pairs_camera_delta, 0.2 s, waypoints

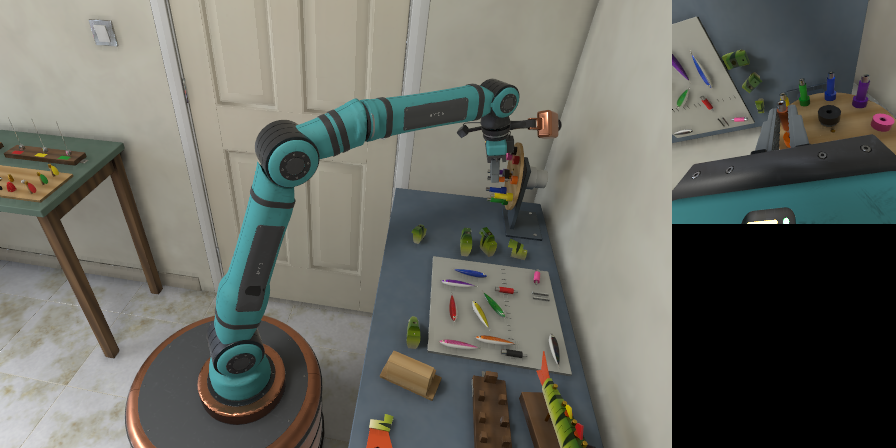R 439 -133 1273, 17 80 57, 19 -60 78, 13. Base. Camera 875, 0 -79 -61

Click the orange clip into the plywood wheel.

position x=+4 y=+0 z=-2 grip=-13 | base forward=+0 left=+0 turn_left=+0.0
